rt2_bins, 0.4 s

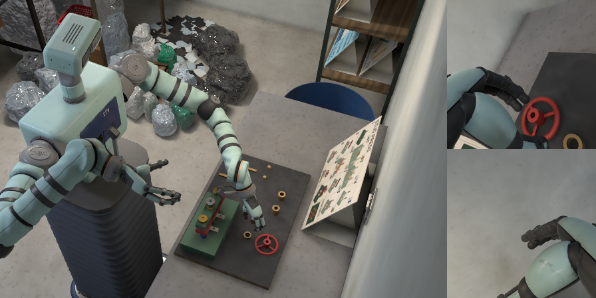R 464 -220 662, 65 71 -28, 71 -69 -9, 81, tips 13 -10 103, 18 89 104, 3 90 105. L 562 90 125, -2 0 -100, -93 38 1, 42, tips 13 -12 104, 20 -66 105, 5 -66 106. Base. Camera 892 -830 1608, -29 60 -75, 90 44 1

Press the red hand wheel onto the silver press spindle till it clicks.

0 128 128 128 128 128 128 0 128 128 128 128 128 128 128 128 128 168 133 104 129 127 163 122 128 128 128 128 128 128 128 128 128 128 128 128
